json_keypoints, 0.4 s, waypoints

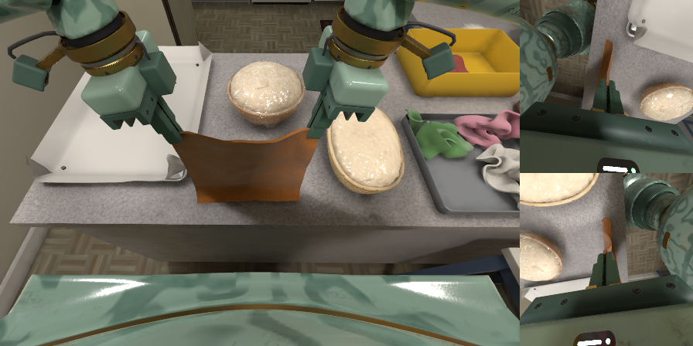R 348 -86 238, -2 14 -99, -100 -4 2, 2. L 339 133 237, -2 -17 -98, 100 3 -3, 3. Base. Head 0 60. Camera 119 0 498, 50 0 -87, 0 -100 0
{"right": {"points": [350.9, -102.9, 356.6, 359.5, -85.3, 237.6, 337.0, -86.2, 238.0]}, "left": {"points": [341.4, 153.7, 355.0, 350.3, 133.3, 236.5, 327.7, 132.6, 237.1]}, "base": [0.0, 0.0, 0.000], "head": [0.002, 1.049]}

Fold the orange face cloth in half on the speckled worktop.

{"right": {"points": [387.4, -101.7, 329.8, 391.1, -84.2, 210.8, 371.1, -85.0, 211.7]}, "left": {"points": [379.6, 155.1, 328.9, 383.0, 134.2, 210.3, 363.0, 133.6, 211.6]}, "base": [0.1, 0.2, 0.000]}
